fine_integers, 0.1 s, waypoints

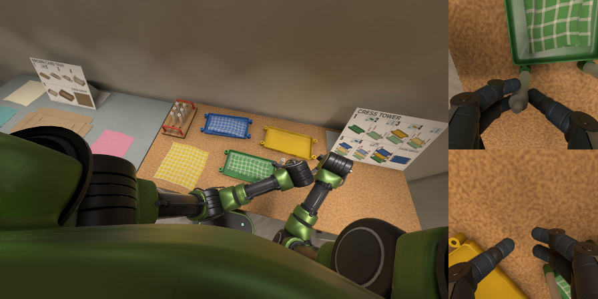R 437 -372 122, 1 0 -100, -82 57 0, 20, tips 0 -19 145, 12 18 146, -12 18 146. L 364 -216 122, -8 2 -100, 96 -26 -8, 7, tips 0 12 144, 12 -11 146, -12 -14 146. Base. Camera 95 12 846, 45 10 -89, 22 -97 0
43737,-37196,12227,-14479,27805,17,1982,0,-1892,14533,1151,1820,14648,-1152,1781,14627,36371,-21588,12171,-24413,-18717,733,748,0,1191,14418,1152,-1138,14578,-1151,-1397,14619,0,0,0

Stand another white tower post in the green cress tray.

43742,-37084,12267,-14536,27781,-3,1985,0,-1990,14533,1151,1779,14641,-1152,1793,14622,36361,-21692,11825,-24425,-18725,743,0,0,-1568,12862,1152,1223,13403,-1152,1390,13226,14,46,1
